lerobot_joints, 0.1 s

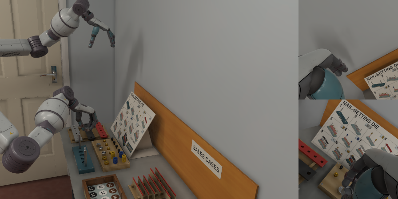R joints 47 38 -50 119 20 -84 54, 631 -104 160, 5 0 -100, 100 4 5, 16, tips 21 40 153, 34 76 154, 9 77 154. L joints 93 29 -47 90 50 -103 41, 800 131 587, 0 0 -100, -100 0 0, 119, tips 22 14 152, 30 -130 154, 6 -130 154. Torso joints 546. Base. Camera 236 -1608 888, 44 83 -34, 89 -45 5
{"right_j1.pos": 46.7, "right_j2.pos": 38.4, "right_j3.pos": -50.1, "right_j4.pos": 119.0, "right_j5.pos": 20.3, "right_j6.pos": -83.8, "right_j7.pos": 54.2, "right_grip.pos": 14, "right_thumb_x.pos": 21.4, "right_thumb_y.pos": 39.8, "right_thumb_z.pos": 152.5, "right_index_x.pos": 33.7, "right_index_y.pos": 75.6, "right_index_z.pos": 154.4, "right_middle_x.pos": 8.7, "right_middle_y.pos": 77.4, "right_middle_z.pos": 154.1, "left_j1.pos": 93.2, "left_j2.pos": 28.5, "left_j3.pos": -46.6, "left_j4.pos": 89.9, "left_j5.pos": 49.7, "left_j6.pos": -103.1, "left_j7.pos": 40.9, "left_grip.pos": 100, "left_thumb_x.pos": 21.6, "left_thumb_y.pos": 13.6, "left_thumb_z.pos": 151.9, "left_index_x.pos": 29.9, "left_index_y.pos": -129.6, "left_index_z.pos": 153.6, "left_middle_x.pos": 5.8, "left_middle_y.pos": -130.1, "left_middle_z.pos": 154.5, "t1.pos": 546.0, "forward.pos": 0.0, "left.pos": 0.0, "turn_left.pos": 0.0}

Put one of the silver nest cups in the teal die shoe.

{"right_j1.pos": 44.0, "right_j2.pos": 41.3, "right_j3.pos": -49.4, "right_j4.pos": 122.6, "right_j5.pos": 20.4, "right_j6.pos": -83.7, "right_j7.pos": 55.0, "right_grip.pos": 1, "right_thumb_x.pos": 22.4, "right_thumb_y.pos": 52.4, "right_thumb_z.pos": 148.8, "right_index_x.pos": 32.4, "right_index_y.pos": 69.6, "right_index_z.pos": 152.3, "right_middle_x.pos": 8.6, "right_middle_y.pos": 71.3, "right_middle_z.pos": 152.0, "left_j1.pos": 93.3, "left_j2.pos": 28.5, "left_j3.pos": -46.6, "left_j4.pos": 89.9, "left_j5.pos": 49.7, "left_j6.pos": -103.1, "left_j7.pos": 40.9, "left_grip.pos": 100, "left_thumb_x.pos": 21.6, "left_thumb_y.pos": 13.6, "left_thumb_z.pos": 151.9, "left_index_x.pos": 29.9, "left_index_y.pos": -129.6, "left_index_z.pos": 153.6, "left_middle_x.pos": 5.8, "left_middle_y.pos": -130.1, "left_middle_z.pos": 154.5, "t1.pos": 546.0, "forward.pos": -0.1, "left.pos": 0.0, "turn_left.pos": 0.0}
